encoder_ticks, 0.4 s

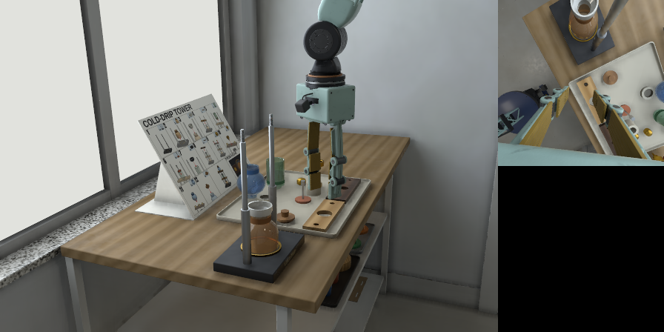R joints -4 52 104 1 24 -52, 798 57 127, -1 0 -100, 82 -57 -1, 64. Torso joints 235. Camera 481 1164 546, 40 -86 -31, -91 -41 -3
2000,2640,3231,2055,2324,1461,64,235

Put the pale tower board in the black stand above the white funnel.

2037,2660,3217,2048,2314,1236,64,235
